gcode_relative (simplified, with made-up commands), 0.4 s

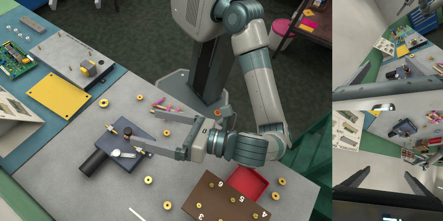R 548 -32 372, 53 82 -24, -83 55 6, 128. L 559 400 259, 57 -79 -21, -79 -45 -42, 128. Base. Camera 692 656 797, -32 -43 -85, -83 56 3

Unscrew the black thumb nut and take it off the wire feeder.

T1 G91 G1 X0.4 Y-1.0 Z-0.2
T2 G91 G1 X0.4 Y-1.0 Z0.1 A-0.2 B0.0 C0.0 S128.0
M100 (base) 3.6 -41.3 8.6
